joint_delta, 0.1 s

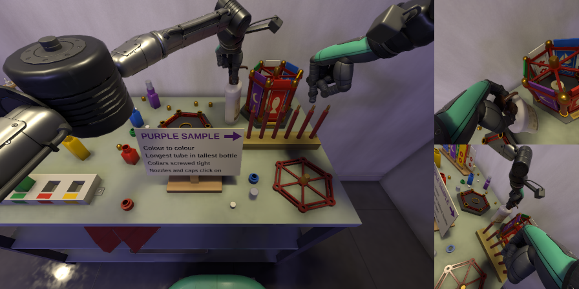R joints 107 73 -82 118 89 -69 17, 486 -221 1051, -1 -1 -100, 87 49 -2, 0, tips 21 44 80, 17 48 125, 6 43 74, -10 40 66, -22 39 60. L joints 101 -5 -90 37 67 -65 50, 706 -57 986, 0 -5 -100, -100 -3 0, 24, tips 16 -28 124, 24 -67 125, 7 -67 125, -10 -42 56, -22 -42 51. Torso joints 230. Base. Head 0 40. Camera 145 0 1278, 66 0 -75, 0 -100 0

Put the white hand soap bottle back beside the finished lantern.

R500500500501500500500500t500500500i500500500m500500500r500500500l500500500 L496499499499497504501485t504465484i497520493m499520491r500500500l500500500 B500500500
